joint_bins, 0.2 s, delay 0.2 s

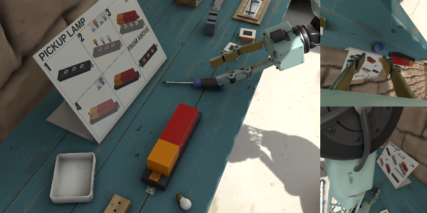R joints -6 69 131 154 87 -10, 796 227 65, 77 52 -35, -56 83 -1, 68. Torso joints 243. Camera 623 1046 801, 28 -60 -75, -90 -43 0

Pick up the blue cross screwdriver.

128 128 128 128 128 128 98 128
